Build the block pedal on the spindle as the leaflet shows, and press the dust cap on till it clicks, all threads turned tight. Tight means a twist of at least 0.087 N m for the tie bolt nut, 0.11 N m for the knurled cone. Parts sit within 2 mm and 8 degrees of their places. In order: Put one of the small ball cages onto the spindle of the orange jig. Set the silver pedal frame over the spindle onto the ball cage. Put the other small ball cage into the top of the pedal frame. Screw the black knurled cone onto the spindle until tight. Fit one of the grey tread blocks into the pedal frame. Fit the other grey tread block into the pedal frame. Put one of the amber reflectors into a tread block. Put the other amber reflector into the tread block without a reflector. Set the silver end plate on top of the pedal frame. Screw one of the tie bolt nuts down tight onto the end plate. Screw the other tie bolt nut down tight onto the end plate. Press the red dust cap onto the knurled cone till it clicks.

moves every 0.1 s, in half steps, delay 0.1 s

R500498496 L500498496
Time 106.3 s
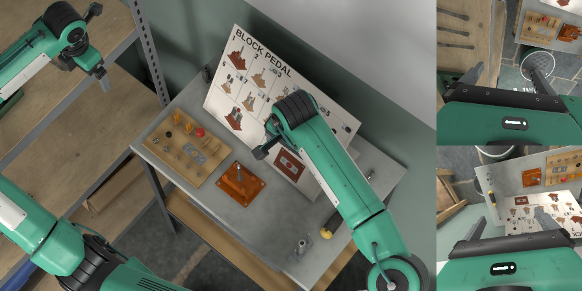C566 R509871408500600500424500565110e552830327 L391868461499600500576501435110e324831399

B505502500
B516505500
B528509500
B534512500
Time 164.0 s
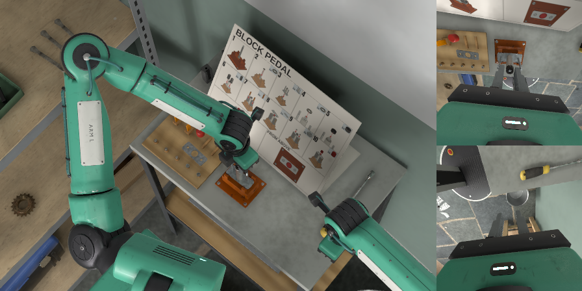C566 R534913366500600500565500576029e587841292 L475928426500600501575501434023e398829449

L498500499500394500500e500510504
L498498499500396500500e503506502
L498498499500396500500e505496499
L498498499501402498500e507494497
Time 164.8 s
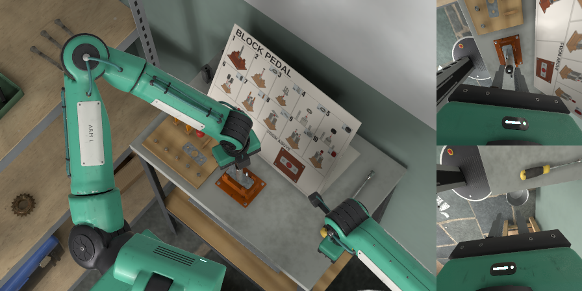C566 R534913366500600500565500576029e587841292 L475928426500600501589500545023e397830449

L498498499500502500477
hold
hold
hold
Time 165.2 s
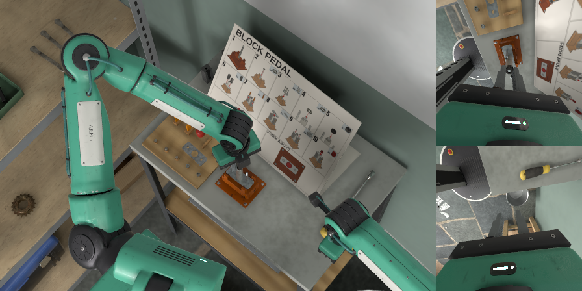C566 R534913366500600500565500576029e587841292 L475928426500600501590500544015e397830449

L498500499500506500500
L498500499500544500500
L498500499500584500500e496526514
L498500499500602500500
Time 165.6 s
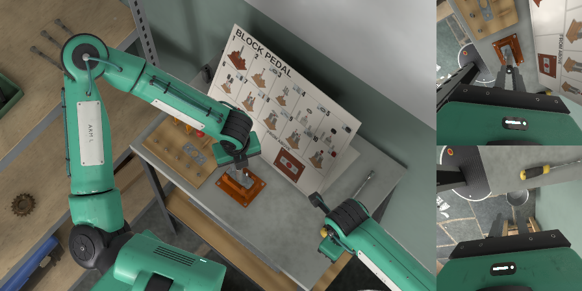C566 R534913366500600500565500576029e587841292 L476928426500600501597500522015e397831450

L498500499500606500500
L497500498500606500500e494528513
L497500498500606500500
L497500498500606500500
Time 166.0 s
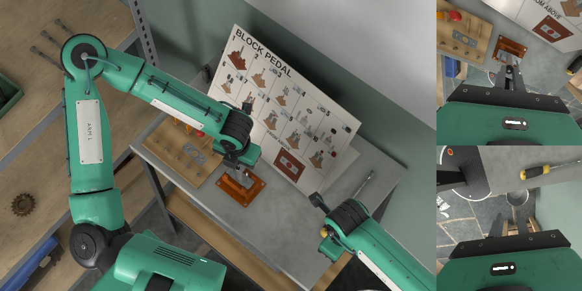C566 R534913366500600500565500576029e587841292 L476928426500600501584501446015e395836453

L497500498500606500500e497524512
L497500498500604500500
L497500498500604500500e497522510
L496500500500604500500
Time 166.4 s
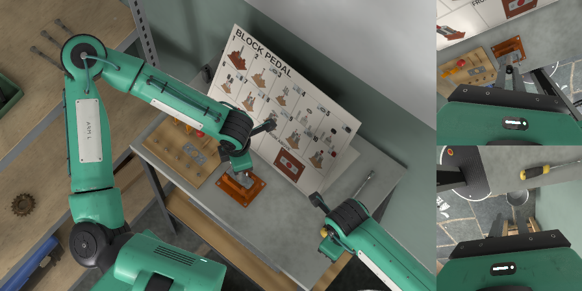C566 R534913366500600500565500576029e587841292 L476928426500600501519501402015e394840455

L496500500500606500500e504496498
L496500500500606500500
L496500500502606501500
L496500500502604501500
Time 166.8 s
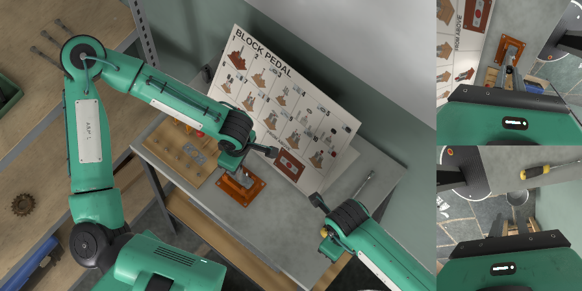C566 R534913366500600500565500576029e587841292 L476928426500600500442500418015e394841455

L496500500500606500500e505494499
L497500501500606500500
L497500501502604501500
L497500501500606500500e503500499
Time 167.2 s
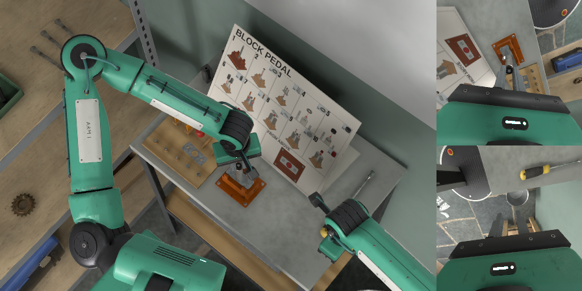C566 R534913366500600500565500576029e587841292 L476928425499600500401499485015e394841455

L497500501500606500500e501494498
L497500501501604498500
L497500501501606498500
L497500501500606500500e502500501
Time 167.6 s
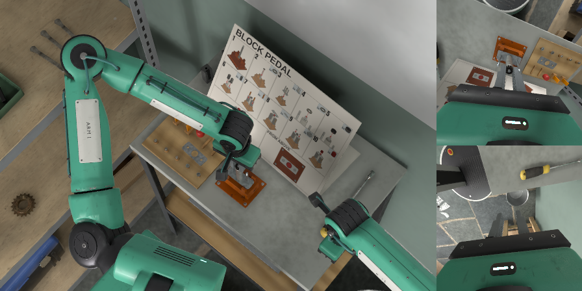C566 R534913366500600500565500576029e587841292 L476928426499600501421499561015e394841455

L497500501500606500500e507494497
L497500501500604500500
L498500499501598498500
L498500499501560498500
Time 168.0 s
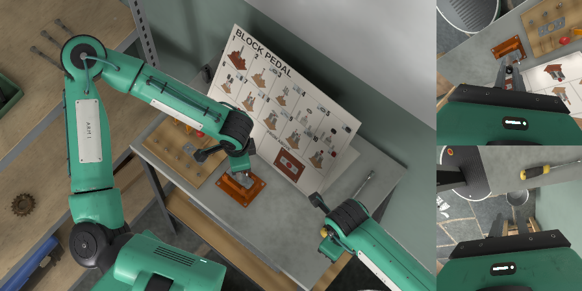C566 R534913366500600500565500576029e587841292 L475928426499600501488499599015e394841455

L498500499500520500500
hold
hold
L498500499500500500510
L498500499500500500507
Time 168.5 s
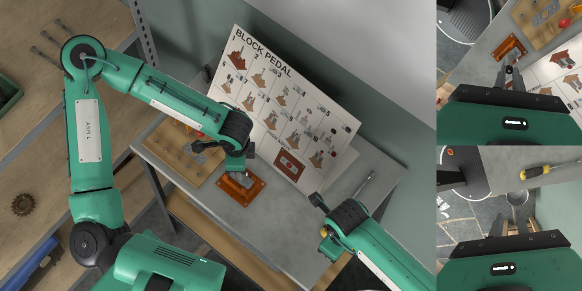C566 R534913366500600500565500576029e587841292 L475928426500600501506499600015e394842456

hold
hold
L499496497500492500500
L499496497500456500500
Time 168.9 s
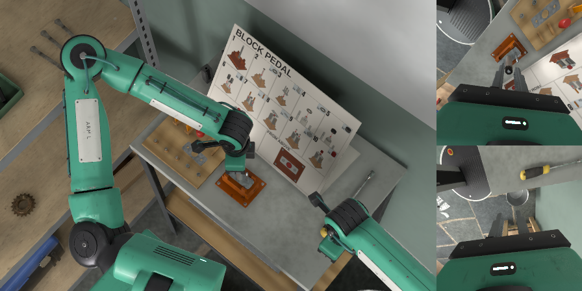C566 R534913366500600500565500576029e587841292 L475929426499600501506499600022e394842456

L498498499500416500500e505490496
L498498499500398500500
L500498500500394500500
L501498498502394501500e510484495
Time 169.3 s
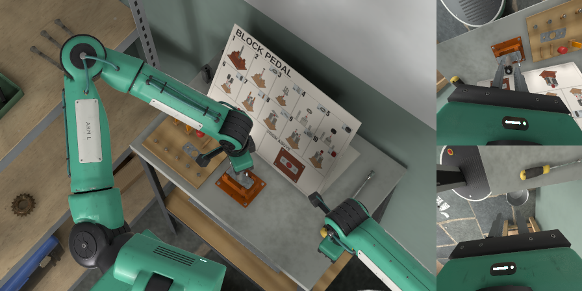C566 R534913366500600500565500576029e587841292 L475928426499600500454499589022e394840455

L499500497502396501500
L499498497500396500500
L498498499500396500500
L498498499500394500500
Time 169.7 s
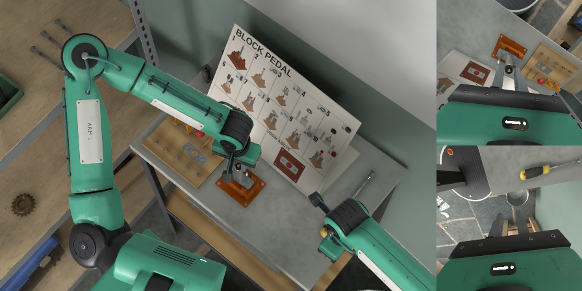C566 R534913366500600500565500576029e587841292 L475928426499600501404499529022e396835453

L499498497500394500500e511480490
L499498497500394500500
L498498499500394500500e504502500
L498498499500396500500e501506503
